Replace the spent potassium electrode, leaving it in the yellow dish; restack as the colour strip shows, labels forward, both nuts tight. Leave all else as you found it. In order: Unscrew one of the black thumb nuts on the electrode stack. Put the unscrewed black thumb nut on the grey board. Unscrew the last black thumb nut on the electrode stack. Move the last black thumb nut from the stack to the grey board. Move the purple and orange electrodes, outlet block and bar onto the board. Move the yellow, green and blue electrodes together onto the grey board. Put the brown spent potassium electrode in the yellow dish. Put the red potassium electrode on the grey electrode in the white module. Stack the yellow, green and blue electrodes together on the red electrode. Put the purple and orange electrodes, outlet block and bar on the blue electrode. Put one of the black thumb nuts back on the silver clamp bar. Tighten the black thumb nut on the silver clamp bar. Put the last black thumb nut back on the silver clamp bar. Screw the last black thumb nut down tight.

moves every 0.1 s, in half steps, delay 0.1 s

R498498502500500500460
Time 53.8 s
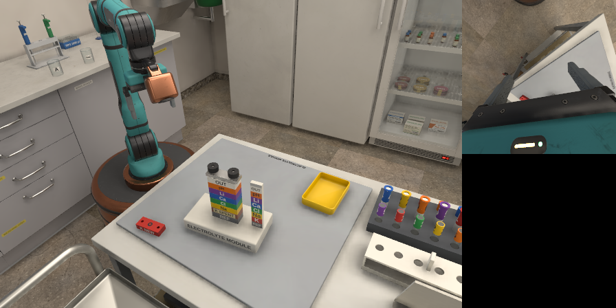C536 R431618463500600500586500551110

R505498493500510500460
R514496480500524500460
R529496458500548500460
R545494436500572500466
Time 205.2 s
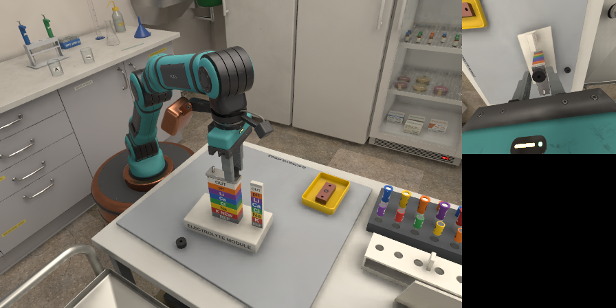C536 R491621388500600500459500409034

R497496503500404500500
R497496505500390500500
R497496505500386500500
R498496502500384500500
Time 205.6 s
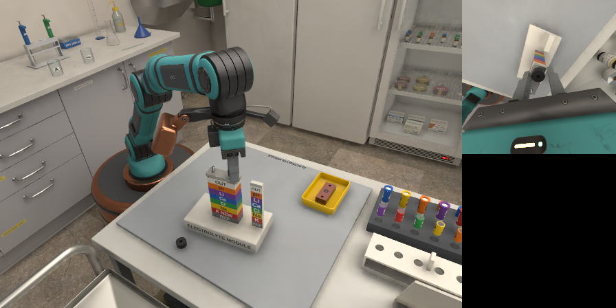C536 R490620388500600500521500402034

R500498500500384500500
R498498502498386500500
R499496504498386498500
R499496504500386498500
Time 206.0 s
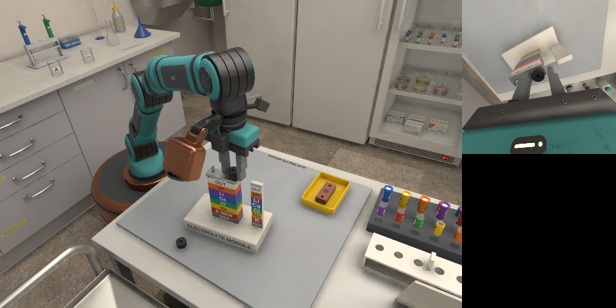C536 R491621388500600500588500453034

R498496500500384500500
R498500500500384500500
R498496502500384500500
R497496503500386498500
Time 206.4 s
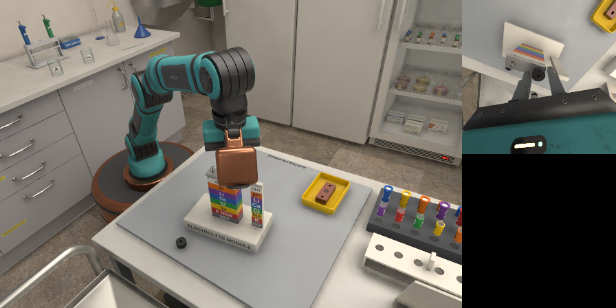C536 R491621388499600500598500519034

R498496502500386498500
R498498502500386498500
R498498502500386500500
R498498502500386500500
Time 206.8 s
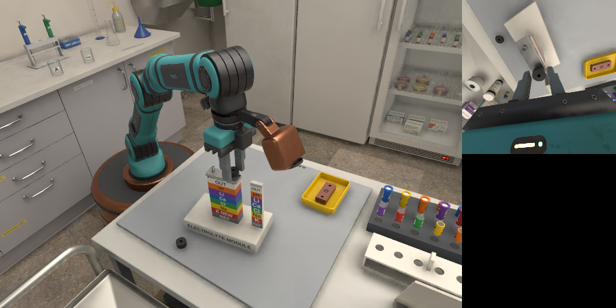C536 R491620388500600500550500587034

R498498502500384500500
R498498502500384500500
R498498500500386500500
R498498500502386500500
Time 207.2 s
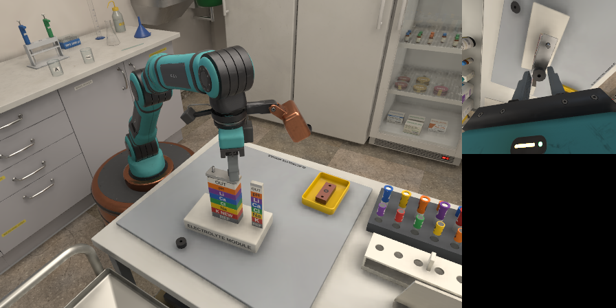C536 R491620388500600499484501599034

R498498502502386500500
R498498502500384500500
R498496502500392500500
R498496502500428502500
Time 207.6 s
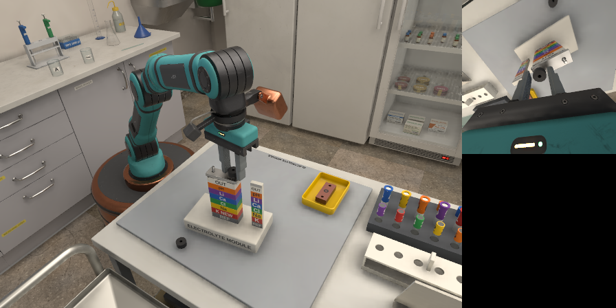C536 R491620388501600499420501560034

hold
R498498502500494500500
hold
hold
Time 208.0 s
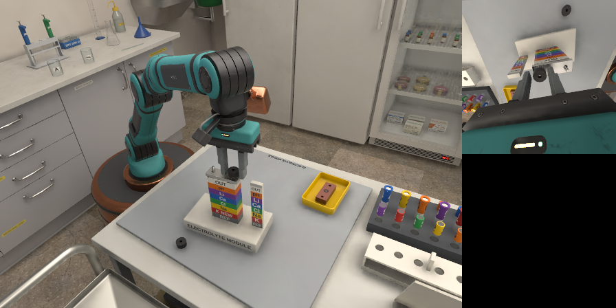C536 R490620388500600500409500541034

hold
R500498502500518500467
R498498502500540500500
R498498502500570500500
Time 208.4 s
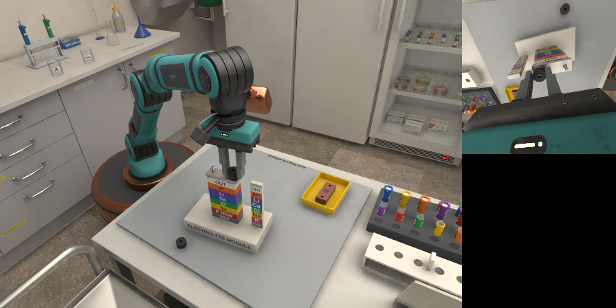C536 R490620388500600500412500547024

R500498502500596500500
R500498502500610500500
R500498502500616500500
R500498502500616500500
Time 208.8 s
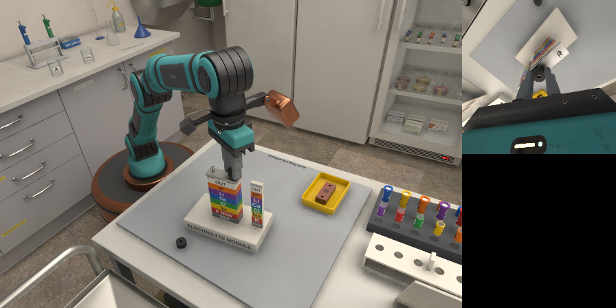C536 R490620388500600500456500590024

R500498500500616500500
R500498500500616500500
R500498500500616500500
R502498500500614500500
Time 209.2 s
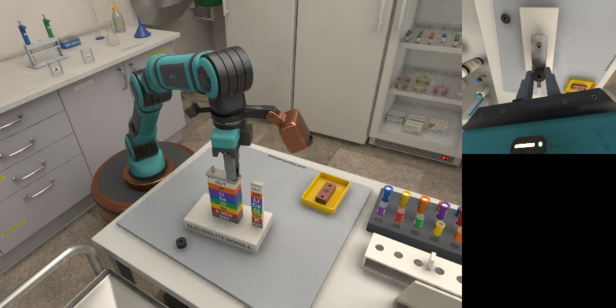C536 R490620389500600500541500591024

R502498500500614500500
R502498500498616500500
R502498500498616500500
R500498500498616500500
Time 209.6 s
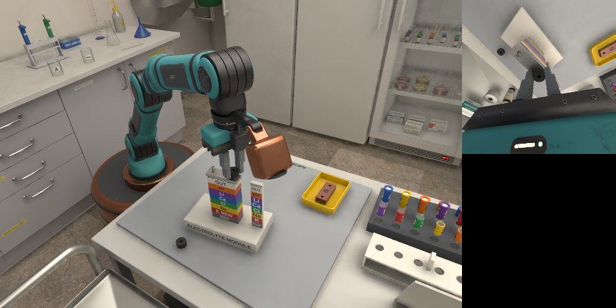C536 R490620389500600501593500537023

R500498498498616500500
R500498498498616500500
R500498498498614500500
R500498498498614500500
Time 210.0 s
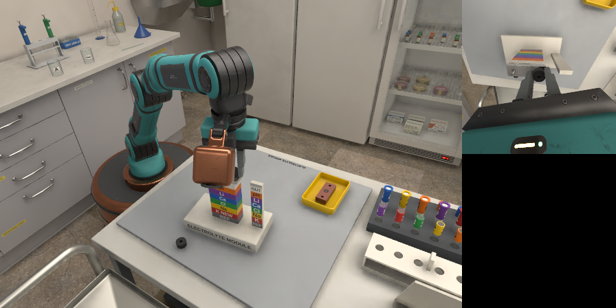C536 R491620389500600500596500471023

R500498498498616500500
R500500498498616500500
R498500498500616500500
R498500498500616500500
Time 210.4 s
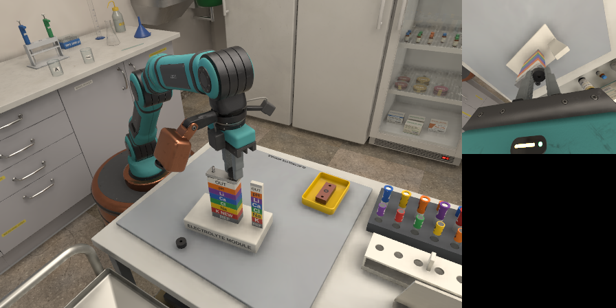C536 R491621389500600500549500413023

R498500500500616502500
R498500500500614502500
R498500500500608500500
R498500500500572500500
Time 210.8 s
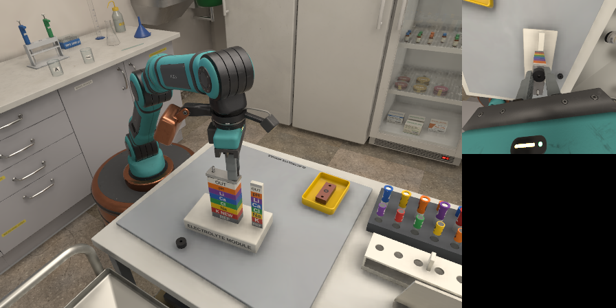C536 R491621388500600500475500403023

R498500500500534500500
hold
hold
hold
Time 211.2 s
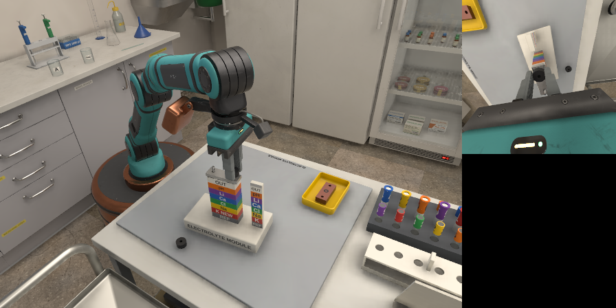C536 R491621388500600500453500412023

R498500500500482500510
R498500500500460500500
R498500500500428500500
R497496503500402500500
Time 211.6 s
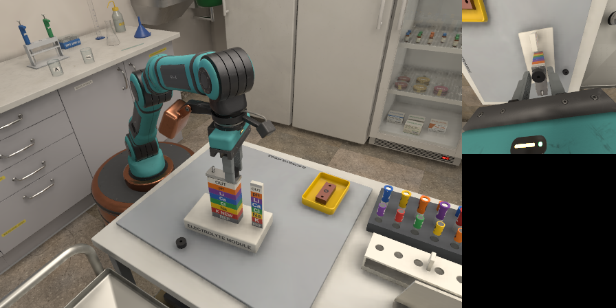C536 R491621388500600500475500403033

R497494505500388500500
R498496502500384500500
R500498502500384500500
R498498502498384500500
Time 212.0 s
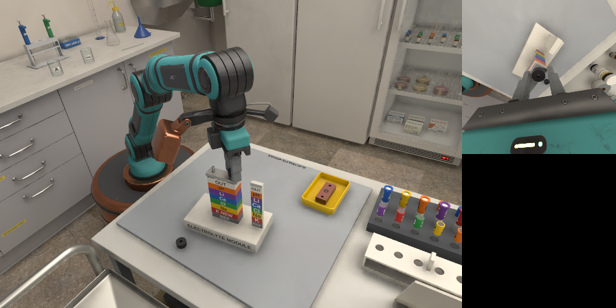C536 R491621388500600501540501408033

R498496502498384500500
R497494503498384498500
R498498502500386498500
R498498502500386500500
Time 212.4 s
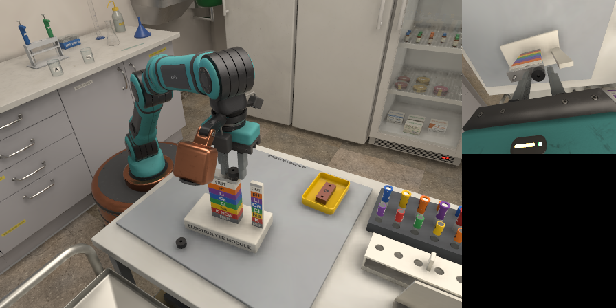C536 R491621388500600500593500463033

R498498502500384500500
R500498502500384500500
R498496502500384498500
R498496502500384498500
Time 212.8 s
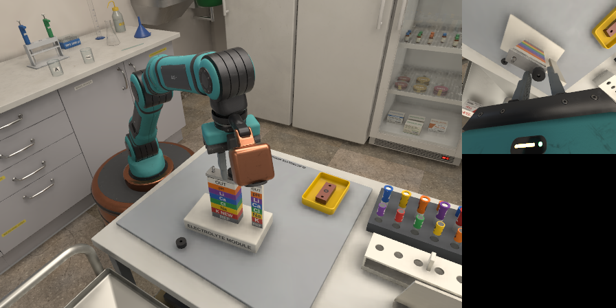C536 R491621388500600500588500547033

R498496502500384500500
R498498502500386500500
R498498502500386500500
R496498501500384500500
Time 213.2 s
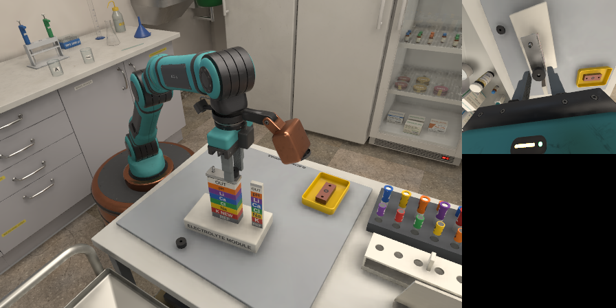C536 R491621388500600500539500592033

R498498500502384500500
R498498502502384500500
R498498502502386500500
R498496502500384500500
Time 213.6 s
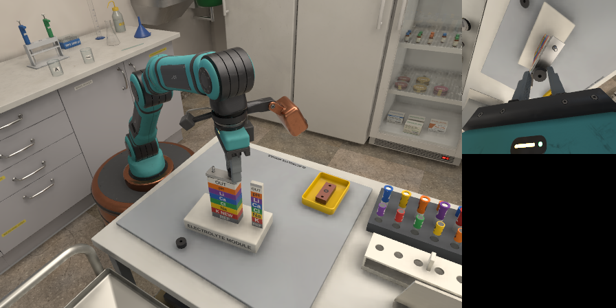C536 R491621388500600500463500593033

R498498502500384500500
R498498502500392500500
R498496502500428500500
hold
